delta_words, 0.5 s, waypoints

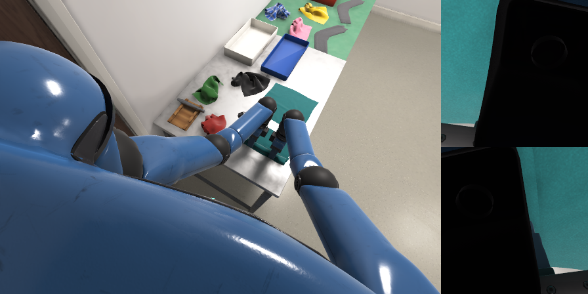R 246 840 378, -13 97 -21, 53 25 81, 24. L 152 840 440, -13 97 -20, -53 -24 -81, 24. Base. Head 30 64. Camera 861, 0 90 44, 100 0 0

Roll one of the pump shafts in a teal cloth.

R tipaway 0 open 15 L right 1 near 1 tipaway 0 open 15
